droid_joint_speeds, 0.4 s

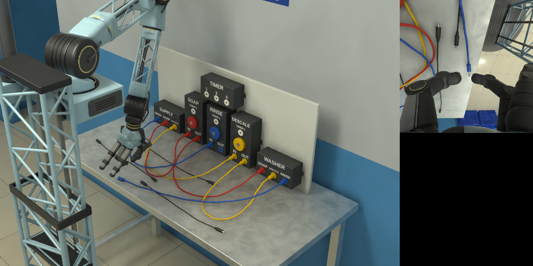R joints -15 72 -1 135 -24 -27 -149, 347 114 102, -8 15 -99, -99 -8 7, 20, tips 0 -23 158, 30 123 159, 0 20 160, -30 125 157. Torso joints 904. Camera -898 -1564 1382, 62 62 -48, 71 -71 0

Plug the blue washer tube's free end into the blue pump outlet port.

[-0.30, 0.14, -0.01, -0.10, 0.08, -0.03, -0.04, 0.87, 0.000, 0.000, 0.000, 0.000, 0.000, 0.000, 0.000, 0.000, 0.000, 0.000, 0.000, 0.000, 0.000]
